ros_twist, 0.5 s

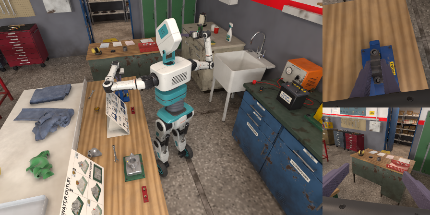R 390 -495 563, 98 8 -19, 7 -100 -6, 128. L 573 250 212, 42 -20 -88, -43 -90 0, 22. Base. Camera -1095 954 1235, 63 -46 -62, -61 -79 -2

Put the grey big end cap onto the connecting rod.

right_twist: {linear: {x: 0.000, y: 0.000, z: 0.000}, angular: {x: 0.00, y: 0.00, z: 0.00}}
right_gripper: {position: 0.128}
left_twist: {linear: {x: -0.001, y: -0.001, z: -0.032}, angular: {x: 0.00, y: 0.00, z: 0.00}}
left_gripper: {position: 0.000}
cmd_vel: {linear: {x: 0.000, y: 0.000}, angular: {z: 0.000}}
